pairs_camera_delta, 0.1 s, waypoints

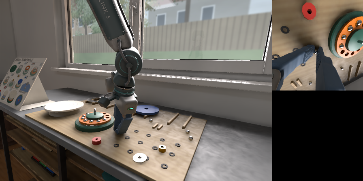R -63 135 508, -16 88 44, -43 -46 77, 11. Camera 251, 3 -98 -19

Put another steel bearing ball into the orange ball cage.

position x=-1 y=+2 z=+1 rotation rx=-0.3 ry=-0.5 rz=-0.1 grip=-2
